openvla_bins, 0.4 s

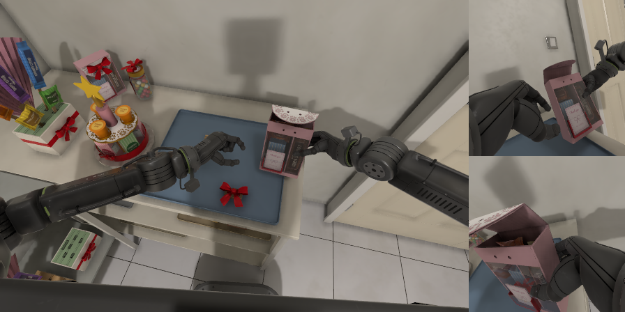R 171 -24 609, -85 21 48, 28 -59 76, 42, tips 13 10 105, 18 65 105, 4 66 105, -10 66 102, -23 60 91. L 11 -6 570, 74 28 61, -37 93 3, 15, tips 13 -19 104, 13 -56 105, 5 -37 61, -8 -34 55, -18 -33 50. Base. Head 3 56. Camera 630, 0 -56 -83

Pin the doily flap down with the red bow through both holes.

128 128 128 128 128 128 87 128 128 128 128 128 128 128 128 128 128 128 128 128 128 128 121 147 144 85 92 137 53 128 133 129 128 122 129 128 128 130 128 128 129 129 128 129 128 128 128 128 128
